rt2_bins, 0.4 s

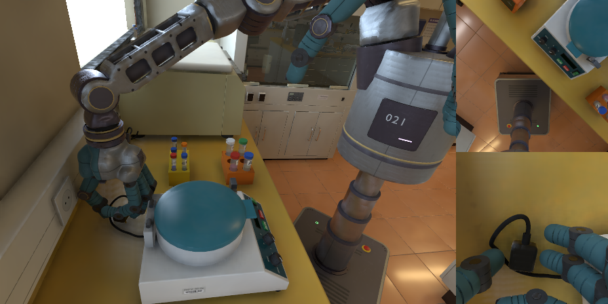R 825 -539 51, -4 2 -100, -61 79 4, 47, tips 0 -52 232, 37 28 234, 0 23 235, -37 -29 185. L 648 -84 494, 0 0 -100, 0 -100 0, 202, tips 0 120 232, 37 -117 234, 0 -117 234, -37 -117 234. Camera 1093 -41 596, -71 -46 -53, -59 80 9

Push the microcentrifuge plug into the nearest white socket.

0 128 128 128 128 128 128 197 128 128 128 128 128 128 128 128 128 128 128 128 128 128 128 128 128 128 0 128 128 128 128 128 128 128 128 128 128 128 128
